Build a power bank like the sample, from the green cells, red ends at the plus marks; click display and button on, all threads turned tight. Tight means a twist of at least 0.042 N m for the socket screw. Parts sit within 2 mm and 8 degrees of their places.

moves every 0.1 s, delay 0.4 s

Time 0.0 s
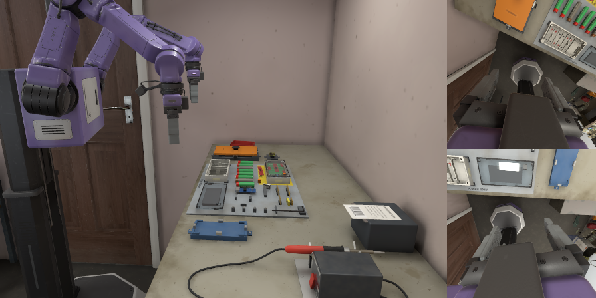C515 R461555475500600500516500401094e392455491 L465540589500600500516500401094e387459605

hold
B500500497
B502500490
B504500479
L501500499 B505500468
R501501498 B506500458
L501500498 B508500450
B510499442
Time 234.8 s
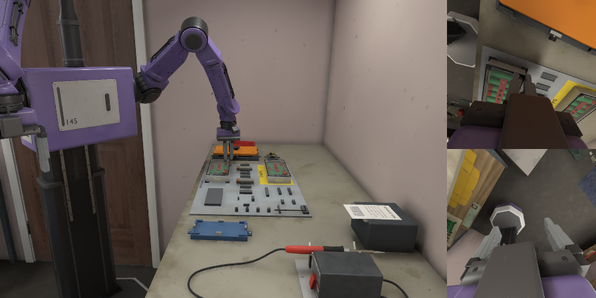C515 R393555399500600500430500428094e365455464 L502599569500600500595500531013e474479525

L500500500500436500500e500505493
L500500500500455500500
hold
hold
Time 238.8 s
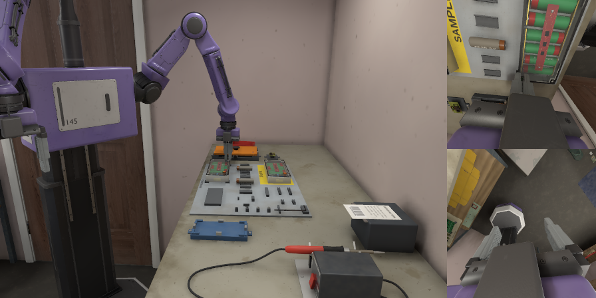C515 R394555399500600500430500428094e365455464 L502599569500600500406500534005e470467558

L500500500500567500500
L500500499499567500500
L500500500499554500500
L500500500500532500500
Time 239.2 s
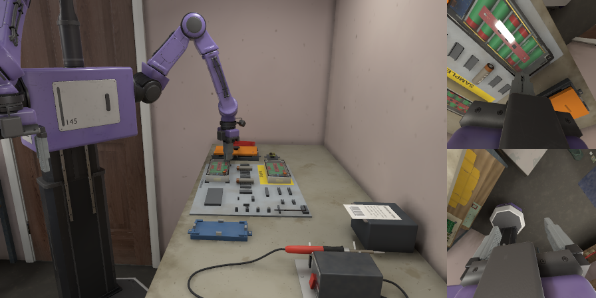C515 R393555399500600500430500428094e365455464 L502599569500600500462500592005e469468567

L500500500500513500510
L500500500500503500507
hold
hold
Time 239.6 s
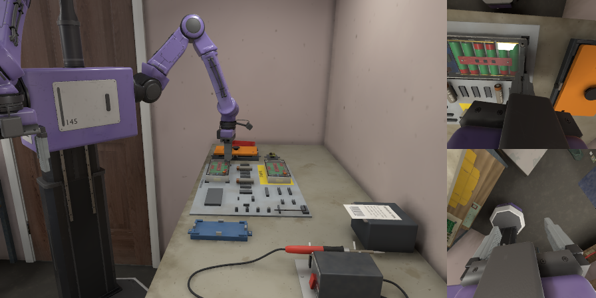C515 R393555399500600500430500428094e365455464 L502599569500600500528500596005e467469575

L500500500500487500500
L500500499500465500500
L500500499500445500500
L500499500500435500500
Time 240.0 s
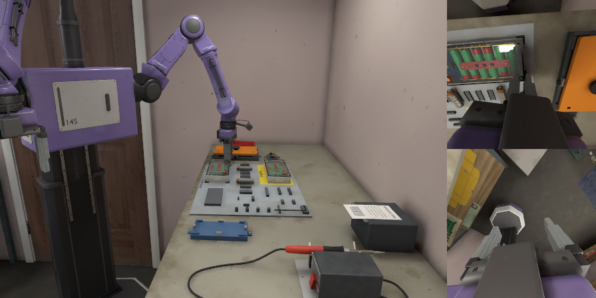C515 R394555399500600500430500428094e365455464 L502600569500600500531500595012e467469576

L499500500500433500500
L500500500500433500500
L500500500500433500500
L500499500500433500500
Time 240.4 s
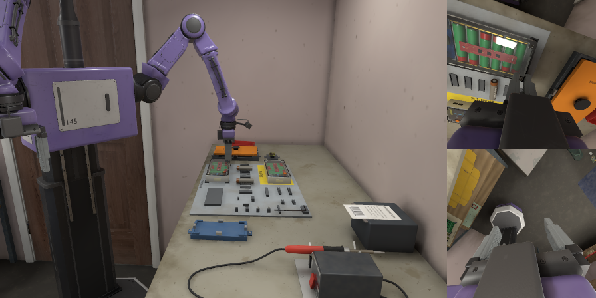C515 R394555399500600500430500428094e365455464 L502600568500600500476500597012e468468570

L500499500500433500500
L500500500500433500500e505501473
L500500500500433500500
L500500500500433500500
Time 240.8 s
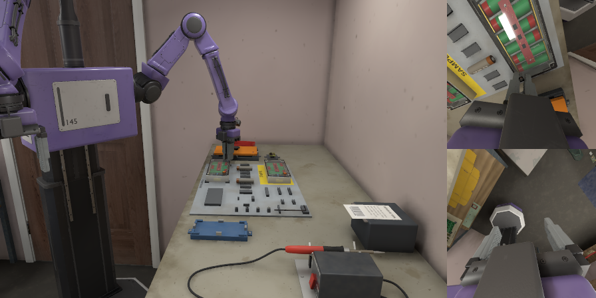C515 R394555399500600500430500428094e365455464 L502599569500600500412500547012e469467562

L500500500500433500500
L500500500500433500500
L500500500500433500500
L500500500500433500500e503507473
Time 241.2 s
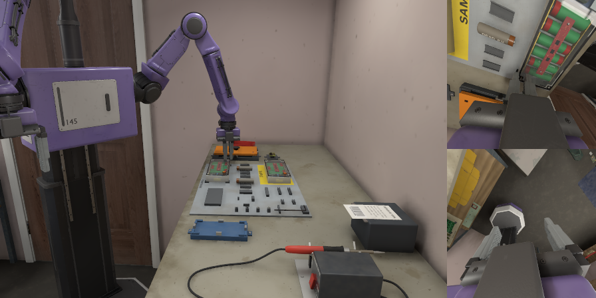C515 R394555399500600500430500428094e365455464 L502599569500600500406500467012e471468553

L500500500500433500500
L500500500500433500500
L500500500500433500500
L500500500500433500500e502510476
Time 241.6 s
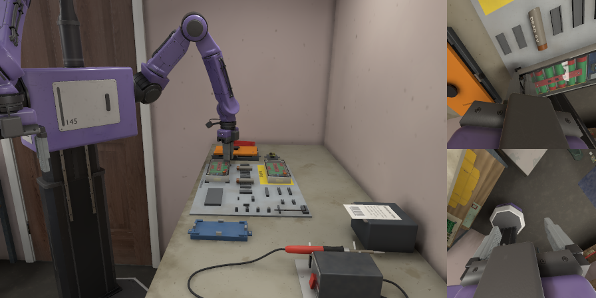C515 R393555399500600500430500428094e365455464 L502600569500600500461500408012e472470544

L500499500500433500500
L500500500500433500500
L500500500500433499500e501510481
L500500500500433499500
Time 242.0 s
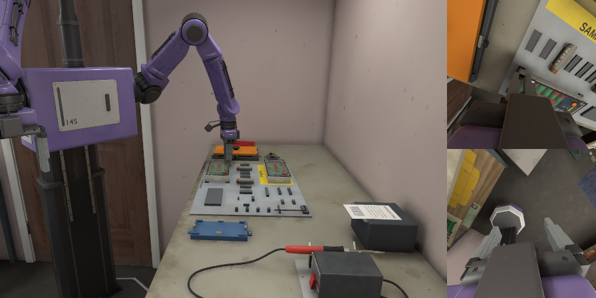C515 R394555399500600500430500428094e365456464 L502600569500600501542501409012e473473535

L499500500500433500500
L500500500500432500500
L500500500500432500500e500508488
L500500500500432500500
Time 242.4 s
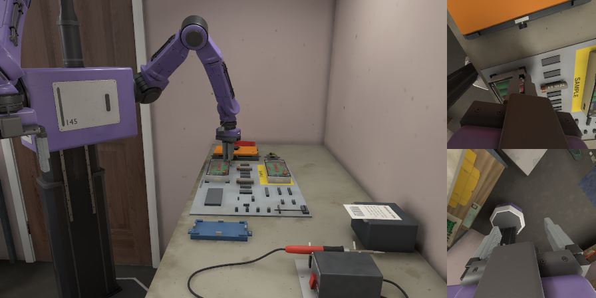C515 R394555399500600500430500428094e365456464 L502600569500600500595500470012e474477528

L500500500500433500500
L500500500500433500500e500506491
L500499500500433500500
L500499500500432500500
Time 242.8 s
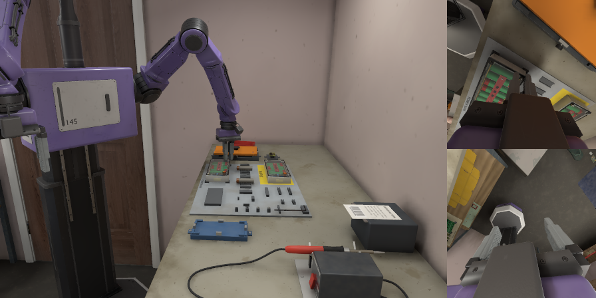C515 R394555399500600500430500428094e365456464 L502600569500600500586500551012e474479524

L500500500501445500500e500503494
L500500500500467500500
L500500500500487500500
hold
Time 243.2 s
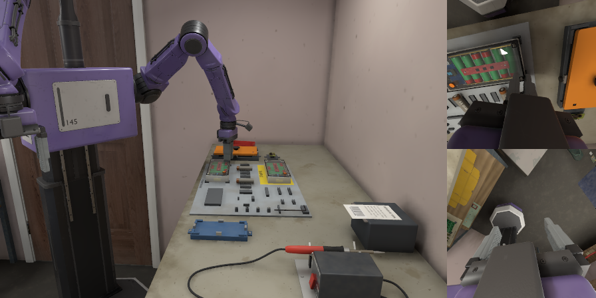C515 R394555399500600500430500428094e365456464 L502599569500600499521501598012e474481522

hold
hold
L499500500500500500488
hold
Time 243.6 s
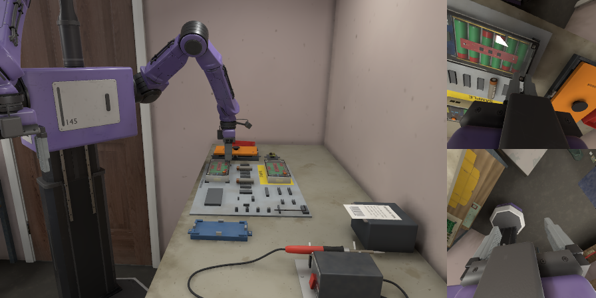C515 R394555399500600500430500428094e365455464 L502599569500600500492500600012e474481521

hold
hold
L500500499500513500500
L500500499500535500500e500499501
L500500499500554500500
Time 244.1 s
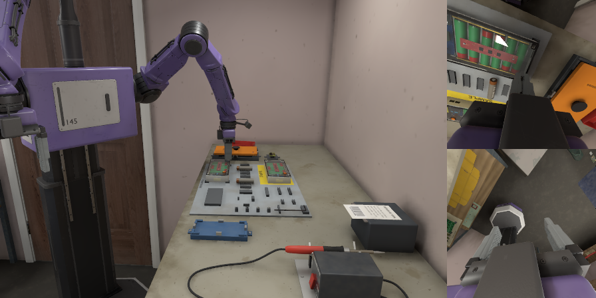C515 R394555399500600500430500428094e365455464 L502599569500600500491500600005e474481521

L500500500500564500500e500497504
L500500500500567500500
L500500500500568500500e500496507
L500500499499568500500
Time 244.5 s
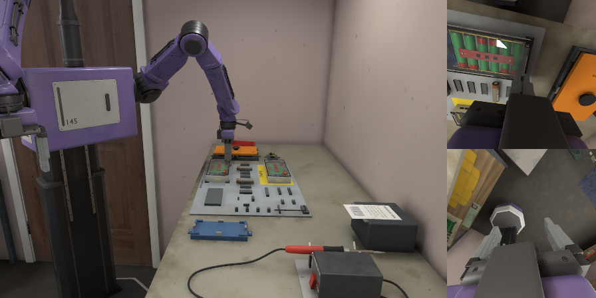C515 R394555399500600500430500428094e365455464 L502599569500600500525500597005e474481522

L500500499499567500500e500494509
L500500499499567500500
L499500499500567500500
L499500499500568500500e500492513
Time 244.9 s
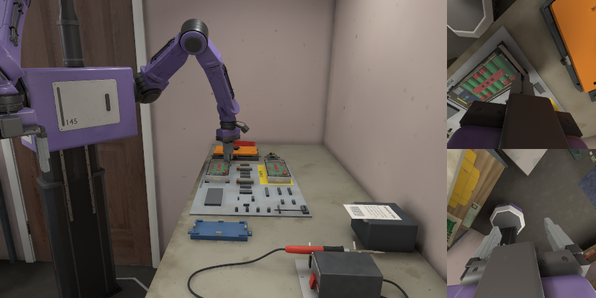C515 R394555399500600500430500428094e365455464 L502599569500600500589500546005e474479524

L499500499500568501500
L499500499500568501500
L499500499500567501500
L499500499499567501500e499491521
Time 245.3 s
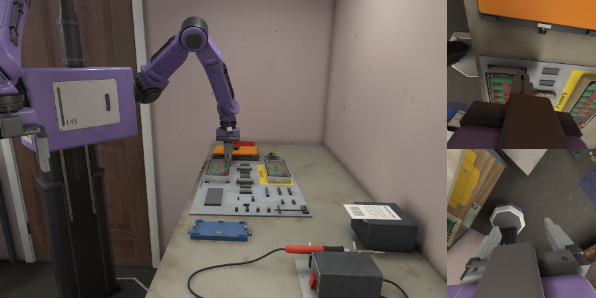C515 R394555399500600500430500428094e365455464 L502600569501600501594500466005e474476528

L499500500499567501500
L499500500499568501500
L499500500500568500500e498491525
L499500500500568500500
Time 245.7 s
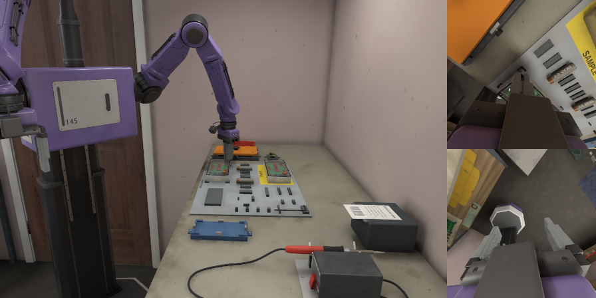C515 R394555399500600500430500428094e365455464 L503600569500600501538501408005e473473535

L499500500500567500500
L499500500499567500500
L499500500499567501500e497495525
L499500500499567501500
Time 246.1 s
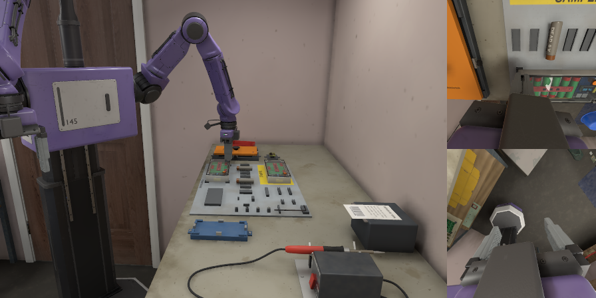C515 R394555399500600500430500428094e365455464 L503600569500600501457501410005e473470543

L499500500500567500500
L500500500500567500500
L500500500500567500500
L500500500500567500500e496499522
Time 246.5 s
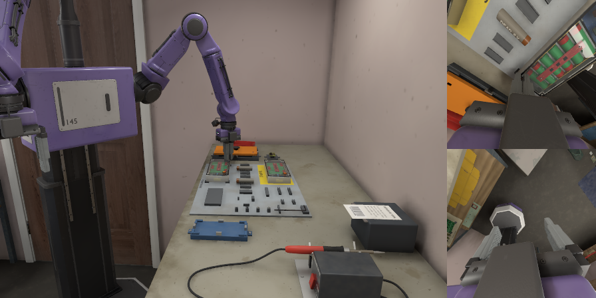C515 R394555399500600500430500428094e365455464 L502600569500600500404500471005e471468553

L500500500499567500500
L500500500499567500500
L500500500499567500500e495501523
L500500500500567500500
